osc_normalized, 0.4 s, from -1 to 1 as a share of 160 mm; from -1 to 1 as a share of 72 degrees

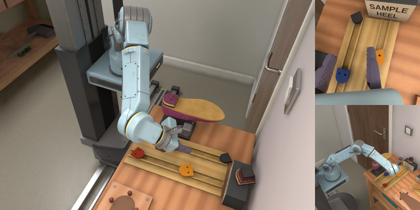R 529 -455 955, 72 33 -61, 42 -91 -1, 55. Base. Camera 630 -936 1635, -27 65 -71, 92 39 1

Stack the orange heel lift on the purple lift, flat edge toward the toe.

[0.117, -0.142, -0.406, 0.000, -0.004, 0.050, -0.53, 0.000, 0.000, 0.000]
